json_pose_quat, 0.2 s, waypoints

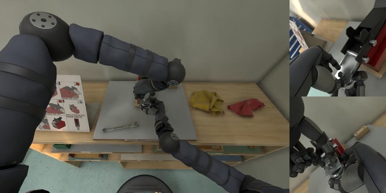R 475 -4 144, 61 75 -25, 77 -63 -1, 24, tips 14 19 124, 14 71 125, 6 45 63, -10 43 56, -22 42 51. L 477 -2 182, 1 0 -100, -49 -87 0, 11, tips 15 -29 125, 15 -65 125, 6 -44 74, -10 -40 66, -22 -39 59. Base. Head 0 50. Camera 128 0 606, 64 0 -77, 0 -100 0
{"right": {"position": [0.475, -0.004, 0.144], "rotation": [0.266, -0.717, -0.336, -0.551], "gripper": 0.024, "thumb": [0.014, 0.019, 0.124], "index": [0.014, 0.071, 0.125], "middle": [0.006, 0.045, 0.063], "ring": [-0.010, 0.043, 0.056], "little": [-0.022, 0.042, 0.051]}, "left": {"position": [0.477, -0.002, 0.182], "rotation": [0.002, -0.967, 0.254, -0.004], "gripper": 0.011, "thumb": [0.015, -0.029, 0.125], "index": [0.015, -0.065, 0.125], "middle": [0.006, -0.044, 0.074], "ring": [-0.010, -0.040, 0.066], "little": [-0.022, -0.039, 0.059]}, "base": [0.000, 0.000, 0.000], "head": [-0.001, 0.872]}

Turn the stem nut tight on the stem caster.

{"right": {"position": [0.474, -0.004, 0.145], "rotation": [0.266, -0.715, -0.336, -0.553], "gripper": 0.009, "thumb": [0.016, 0.037, 0.120], "index": [0.018, 0.053, 0.121]}, "left": {"position": [0.476, -0.002, 0.178], "rotation": [0.001, -0.973, 0.229, -0.003], "gripper": 0.010, "index": [0.015, -0.064, 0.126], "middle": [0.006, -0.043, 0.074], "ring": [-0.010, -0.040, 0.065], "little": [-0.021, -0.039, 0.059]}, "head": [-0.003, 0.872]}
